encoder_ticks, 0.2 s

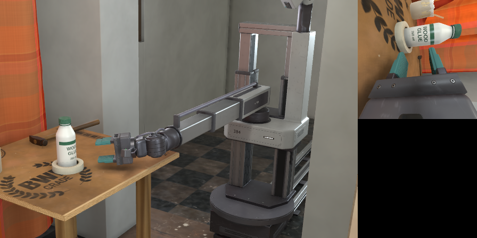R joints 2 213 215 -83 -55 -4, 977 -178 66, 54 -83 -11, 6 -9 99, 50. Torso joints 327. Camera 2099 782 624, -82 -48 -29, -51 86 2
2068,213,215,1109,1418,1999,50,327

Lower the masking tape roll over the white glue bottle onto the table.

2058,208,211,1031,1411,2043,90,327
